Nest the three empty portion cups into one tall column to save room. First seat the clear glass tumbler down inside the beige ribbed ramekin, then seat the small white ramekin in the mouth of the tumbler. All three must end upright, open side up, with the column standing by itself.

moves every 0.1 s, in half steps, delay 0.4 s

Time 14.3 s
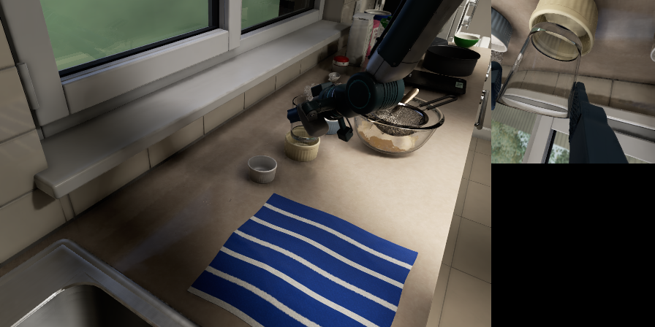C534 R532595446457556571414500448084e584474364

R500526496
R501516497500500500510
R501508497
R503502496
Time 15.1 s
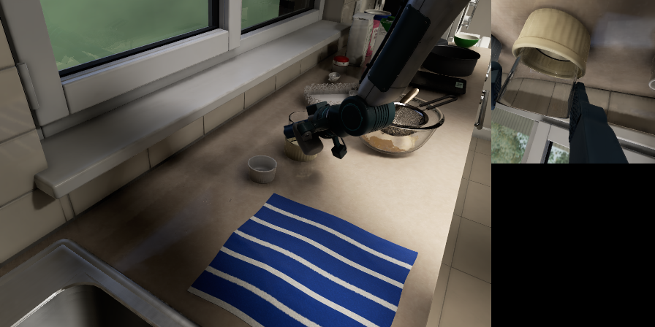C534 R532606446457556571414500448088e582483367

hold
R499488494
R500476491
R501448488
R503426485500500500494
R503408479496498497500
R499410471490498494476
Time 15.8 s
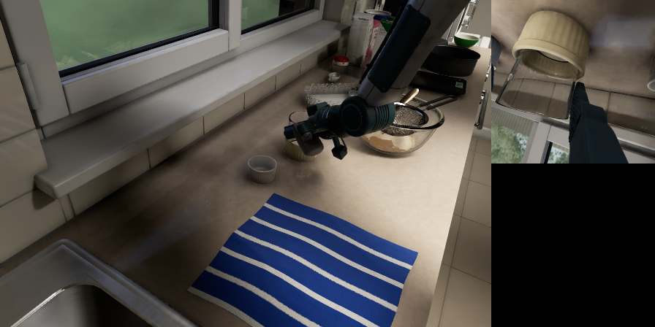C534 R532606446457557571414500448090e582483367

R487438466478496489500
R476474461469492482479
R471500461467490479500
R469504462467490479483
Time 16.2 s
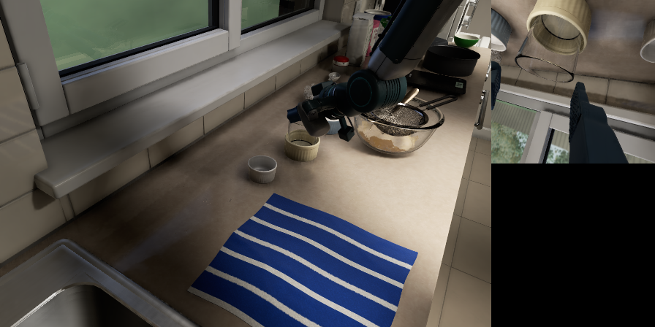C534 R532591443457558569415500448079e584472362

R470510459466492477500
R473516460468492476489
R474528457469492473500
R474536457469492473492
